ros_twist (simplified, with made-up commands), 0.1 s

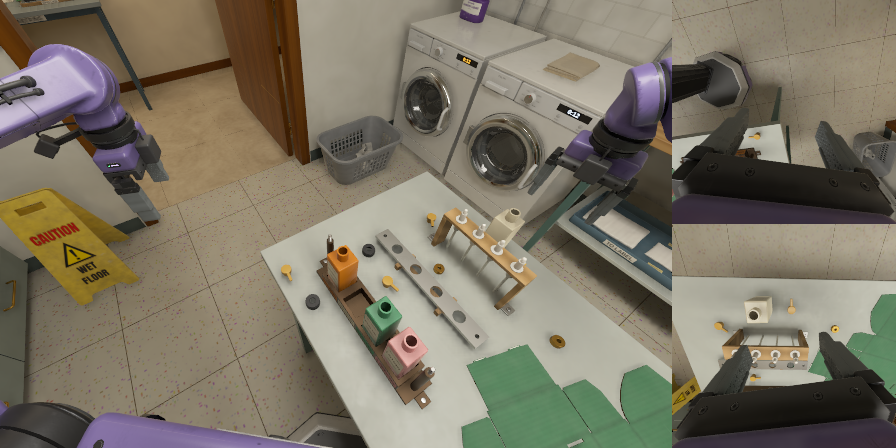R 557 -363 249, -1 0 -100, -62 -78 0, 94. L 464 401 257, 0 0 -100, 94 33 0, 94. Base. Camera 126 10 651, 62 8 -78, 13 -99 0

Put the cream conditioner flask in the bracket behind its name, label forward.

right_twist: {linear: {x: 0.075, y: 0.035, z: -0.058}, angular: {x: 0.03, y: 0.00, z: -1.78}}
right_gripper: {position: 0.094}
left_twist: {linear: {x: 0.000, y: 0.000, z: 0.000}, angular: {x: 0.00, y: 0.00, z: 0.00}}
left_gripper: {position: 0.094}
cmd_vel: {linear: {x: 0.000, y: 0.000}, angular: {z: 0.00}}
